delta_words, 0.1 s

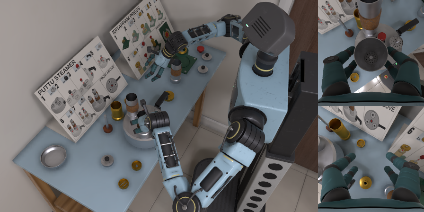R -43 1101 1071, -56 83 -1, -2 0 100, 66, tips 18 -41 131, 19 41 131, -19 41 131, -19 -41 131. L -64 1094 769, -27 80 54, 89 1 45, 64, tips 19 40 131, 19 -40 132, -19 -40 131, -19 40 131. Base. Camera 2022, 0 79 62, 100 0 0

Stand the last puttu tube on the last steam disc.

R right 12 up 2 away 9 ccw 2 open 1t500500500i500500500m500500500r500500500 L up 15 open 1t500501500i500500500m500500500r500501500 B500500500
